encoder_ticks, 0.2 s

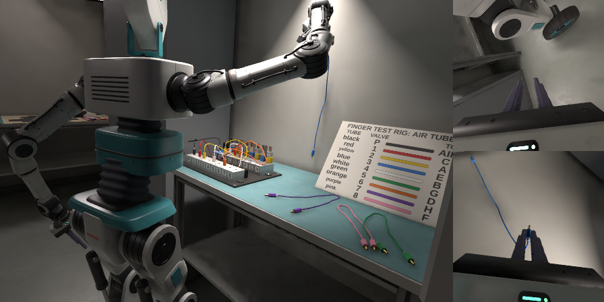R joints 126 58 -86 72 93 -64 51, 653 -397 1377, 88 18 -44, 17 74 64, 12. L joints -52 17 11 74 113 -27 -30, 63 372 513, 49 -19 -85, -77 36 -52, 30. Torso joints 375. Base. Camera -566 -694 1207, 84 49 -21, 52 -86 5
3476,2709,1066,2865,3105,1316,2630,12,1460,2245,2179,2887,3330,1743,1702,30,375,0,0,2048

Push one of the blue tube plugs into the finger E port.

3490,2700,1074,2857,3084,1312,2666,0,1459,2245,2179,2888,3330,1743,1702,30,375,0,0,2048
